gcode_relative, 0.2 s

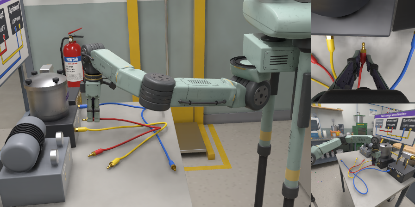R 772 -133 913, 9 0 -100, 4 -100 0, 15. Base. Camera 589 1200 1503, -4 -92 -38, -100 5 -3

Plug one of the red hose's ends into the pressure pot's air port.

G91 G1 X8.3 Y-0.8 Z-0.2 A0.0 B0.0 C-0.3 S0.1
